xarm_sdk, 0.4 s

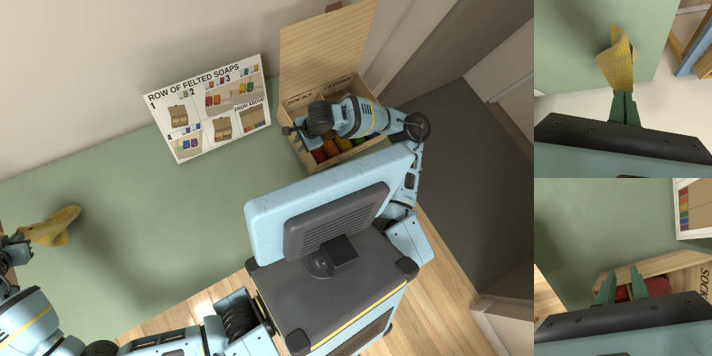R 477 -193 986, 6 6 -100, 100 -8 6, 25. L 577 676 1039, 59 1 -81, 30 92 23, 2. Base. Camera 222 185 1868, 21 -23 -95, -49 -87 10
right.set_servo_cartesian([476.6, -193.4, 986.5, 176.7, -4.0, 85.7])
right.set_gripper_position(194)
left.set_servo_cartesian([576.9, 676.2, 1038.7, 163.9, 32.6, 153.1])
left.set_gripper_position(15)
base.move(0.0, 0.0, 0.0)

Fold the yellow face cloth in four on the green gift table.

right.set_servo_cartesian([476.6, -193.5, 986.4, 176.7, -4.0, 85.7])
left.set_servo_cartesian([568.2, 642.8, 1114.6, 160.7, 25.4, 145.7])
left.set_gripper_position(27)
base.move(0.0, -0.2, 0.0)
